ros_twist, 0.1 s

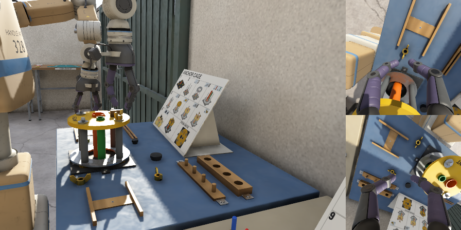R 330 -173 222, 1 0 -100, -43 90 0, 32, tips 0 -25 146, 0 24 147. L 281 173 105, -10 10 -99, 93 38 -5, 20, tips 0 19 146, 0 -18 146. Base. Camera 163 -864 367, 40 88 -24, 91 -41 3

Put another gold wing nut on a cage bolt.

right_twist: {linear: {x: -0.042, y: -0.250, z: -0.002}, angular: {x: -0.01, y: 0.01, z: 1.28}}
right_gripper: {position: 0.032}
right_thumb: {thumb_x: 0.000, thumb_y: 0.000, thumb_z: 0.000}
right_index: {index_x: 0.000, index_y: 0.000, index_z: 0.000}
left_twist: {linear: {x: -0.001, y: 0.006, z: -0.100}, angular: {x: 0.28, y: 0.04, z: 0.18}}
left_gripper: {position: 0.021}
left_thumb: {thumb_x: 0.000, thumb_y: 0.000, thumb_z: 0.000}
left_index: {index_x: 0.000, index_y: 0.000, index_z: 0.000}
cmd_vel: {linear: {x: 0.000, y: 0.000}, angular: {z: 0.00}}
